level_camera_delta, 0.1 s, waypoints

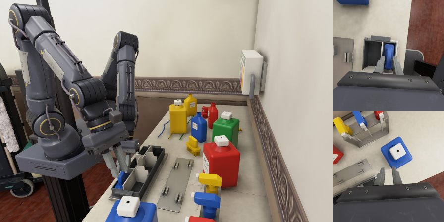R -143 342 464, 30 93 -22, -60 0 -80, 20. L -193 496 678, -10 94 -33, -96 -1 27, 22. Base. Camera 593, -2 35 94, 100 4 0

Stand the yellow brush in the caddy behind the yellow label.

R500500500500499500500 L510473508500501501500 B500500500
